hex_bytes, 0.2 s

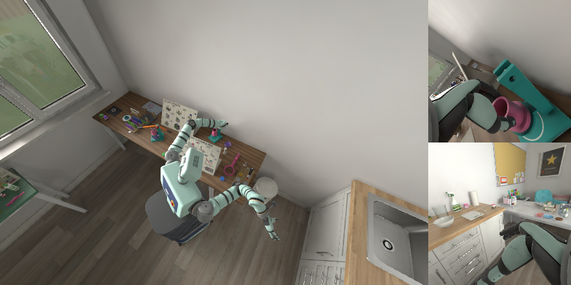R 369 988 116, 74 66 -12, -17 2 -99, 81, tips 13 -10 103, 18 89 104, 3 90 105. L 28 1235 1027, 0 100 0, 72 0 -70, 36, tips 15 -14 104, 17 -63 105, 3 -63 105. Base. Camera 1370, 1 82 58, 100 -2 0

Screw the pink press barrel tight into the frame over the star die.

8007FB7FC800800800000800800800800800800800800800800801804802800830BBD800800800800800800800800800800800800
